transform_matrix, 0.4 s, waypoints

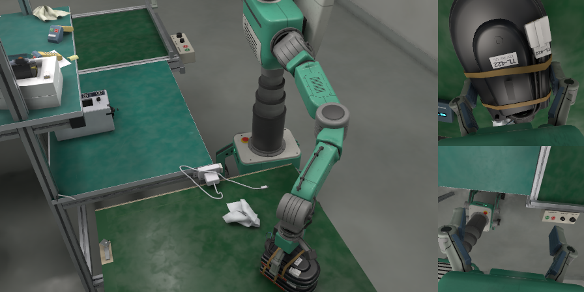R 488 -245 350, 0 0 -100, 0 -100 0, 116. L 226 920 19, 0 0 -100, 81 59 0, 104. Base. Camera 540 1581 1070, -13 -74 -65, -98 19 -1
right matrix: 1.000 0.000 -0.002 0.488 0.000 -1.000 -0.001 -0.245 -0.002 0.001 -1.000 0.350; gripper: 0.116
left matrix: -0.586 0.811 -0.001 0.226 0.811 0.586 -0.004 0.920 -0.003 -0.004 -1.000 0.019; gripper: 0.104
base: 0.000 0.000 0.000

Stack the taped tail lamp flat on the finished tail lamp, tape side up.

right matrix: 1.000 0.000 -0.001 0.488 0.000 -1.000 0.001 -0.245 -0.001 -0.001 -1.000 0.350
left matrix: -0.585 0.811 0.000 0.227 0.811 0.585 -0.003 0.920 -0.002 -0.002 -1.000 0.010; gripper: 0.085
